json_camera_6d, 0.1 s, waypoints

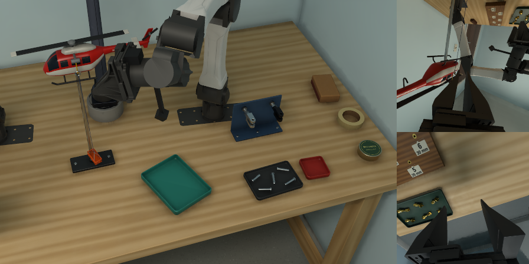R -480 171 1063, 2 67 75, 98 -14 10, 75. L -206 -89 1061, -97 -2 25, -19 70 -69, 15. Camera 1012, 3 -70 -72
{"right": {"position": [-0.480, 0.171, 1.063], "rotation": [-0.173, -0.733, 0.658, 0.985, -0.142, 0.100], "gripper": 0.075}, "left": {"position": [-0.206, -0.089, 1.061], "rotation": [0.157, 0.713, 0.684, -0.192, 0.701, -0.687], "gripper": 0.015}}

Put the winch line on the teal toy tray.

{"right": {"position": [-0.480, 0.171, 1.063], "rotation": [-0.173, -0.733, 0.658, 0.985, -0.142, 0.100], "gripper": 0.075}, "left": {"position": [-0.221, -0.107, 1.064], "rotation": [0.157, 0.710, 0.686, -0.191, 0.704, -0.684], "gripper": 0.015}}
